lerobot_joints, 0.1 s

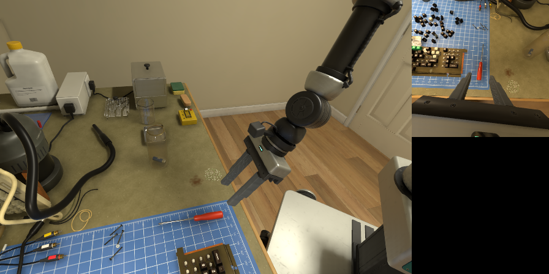R joints 29 35 43 140 31 -14 112, 423 142 123, 37 30 -88, 64 -77 0, 54. Torso joints 260. Camera 338 492 582, 34 -70 -63, -87 -48 7
{"j1.pos": 28.6, "j2.pos": 35.4, "j3.pos": 43.2, "j4.pos": 140.1, "j5.pos": 31.1, "j6.pos": -14.0, "j7.pos": 112.0, "grip.pos": 42, "t1.pos": 260.1}

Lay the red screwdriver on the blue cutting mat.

{"j1.pos": 29.1, "j2.pos": 34.8, "j3.pos": 43.5, "j4.pos": 140.5, "j5.pos": 31.2, "j6.pos": -13.5, "j7.pos": 112.1, "grip.pos": 42, "t1.pos": 260.1}
